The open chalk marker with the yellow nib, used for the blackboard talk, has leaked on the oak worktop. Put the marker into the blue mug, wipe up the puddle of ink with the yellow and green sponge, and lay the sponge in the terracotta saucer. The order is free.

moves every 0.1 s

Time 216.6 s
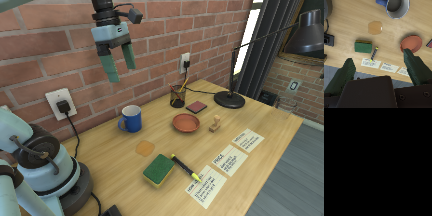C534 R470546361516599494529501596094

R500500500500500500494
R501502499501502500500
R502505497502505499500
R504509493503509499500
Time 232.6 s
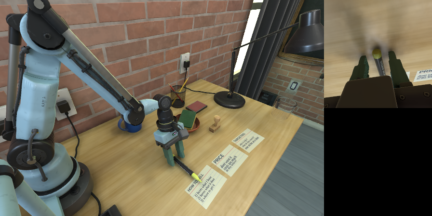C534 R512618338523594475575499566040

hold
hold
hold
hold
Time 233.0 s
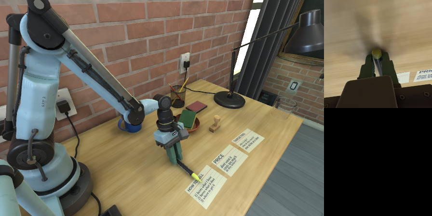C534 R512618338523594475575499566015

hold
hold
R500499500
R500493500
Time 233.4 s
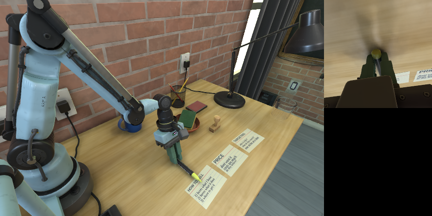C534 R512618338523594475575499566015

R500484501
R497471504502501501500
R492460509505502502500
R486454515510504503500
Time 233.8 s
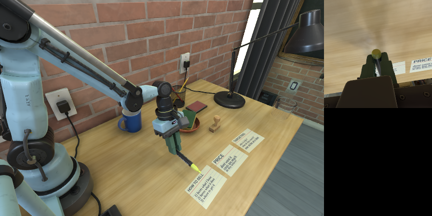C534 R510605341521596479576498565015

R481451521514505503500
R478450525517506504500
R477450527517506505500
R477451527517506506500
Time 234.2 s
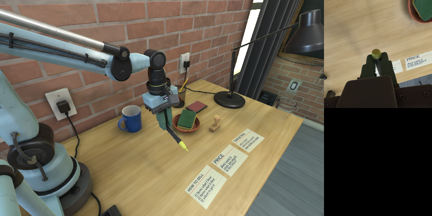C534 R501585350514599499581489557015

R476452528518507506500
R476456528518507507500
R476462528518507507500
R476468529518506508500
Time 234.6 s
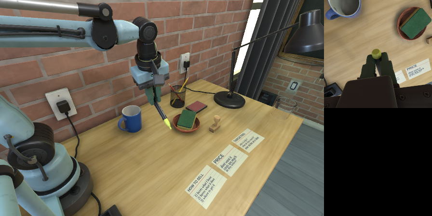C534 R491568361506597522588484545015

R475474529517506508500
R475481529517506509500
R475488529518507509500
R475496529518507510500
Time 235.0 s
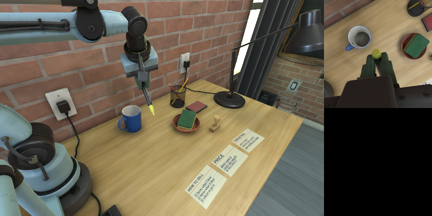C534 R481561373498589545593486533015

R475501529517506510500
R475505529517505511500
R475507528517505511500
R476507526517505511500
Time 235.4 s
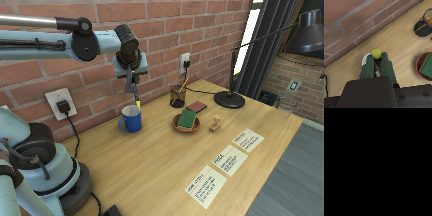C534 R471563385489575565597493523015

R478506524515504510500
R484505517511503507500
R490503511506502505500
R495501505
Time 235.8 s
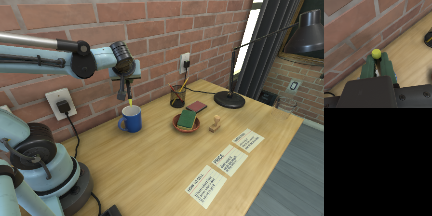C534 R465565391485565575598500519015

R498500502501500501500
R500500500
hold
hold
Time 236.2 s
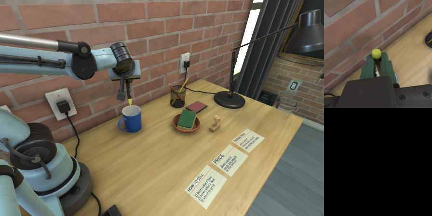C534 R465565391485564575598500519015

R500508499
R500516498
R501527497
R501535496
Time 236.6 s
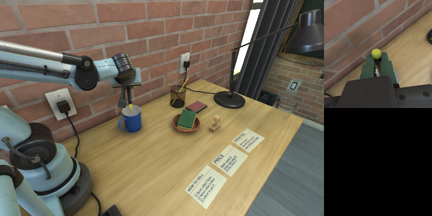C534 R465573391485564575598500519015

R501539496
R501538496
R500533497
R500526497
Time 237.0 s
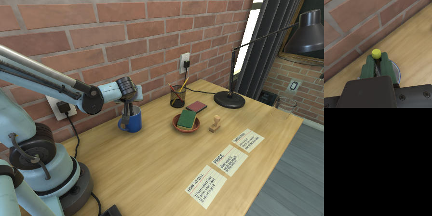C534 R465587389485564576598500519015

R500518498
R501512498
hold
hold
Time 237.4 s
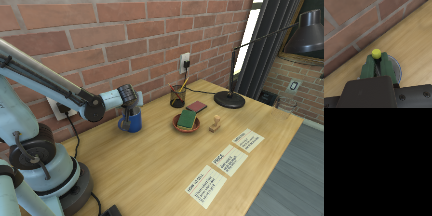C534 R465591389485564575598500519015

R500500500
hold
hold
R500500500500500500540
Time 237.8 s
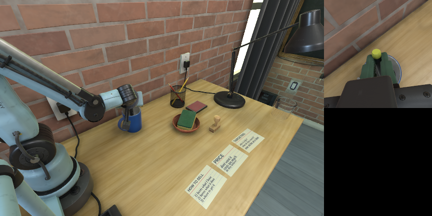C534 R465591389485564575598500519015

R500499500500500500540
R500499499500500500540
R501498498500500500540
R501494496500500500540
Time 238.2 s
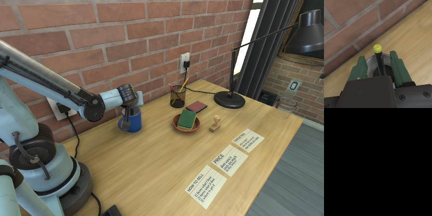C534 R466591388485564575598500519053

R501488493500500500540
R502479488500500500534
R503471484499500499500
R504466482497501498500
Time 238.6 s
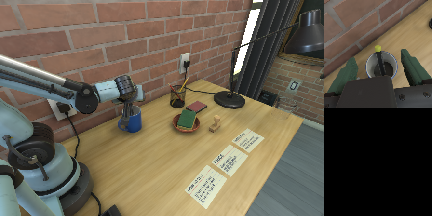C534 R466581383486565574598500519089

R504465482494501497500
R505465483491501495500
R504468484489501494500
R503475488491502495500
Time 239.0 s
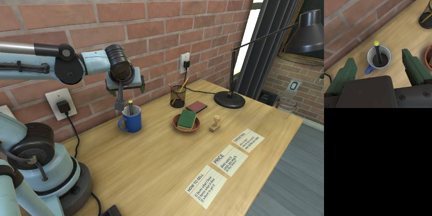C534 R468568376492575566598495518089

R502484493494501496500
R501492497497501498500
hold
R500500500500500500500
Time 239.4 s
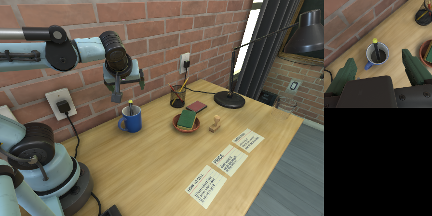C534 R469565375495578563598494517089

hold
hold
hold
hold
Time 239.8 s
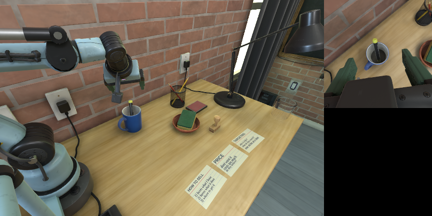C534 R469565375494578563598493517089

hold
hold
hold
hold
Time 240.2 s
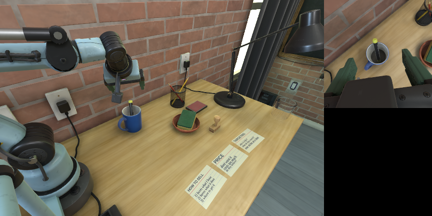C534 R469565375494578563598493517089

hold
hold
hold
hold
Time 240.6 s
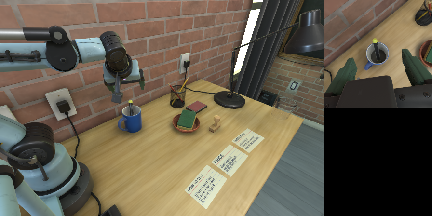C534 R469565375494578563598493517089

hold
hold
hold
hold
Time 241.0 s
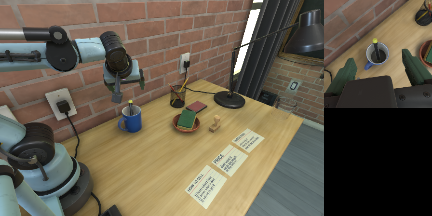C534 R469565375494578563598493517089

done
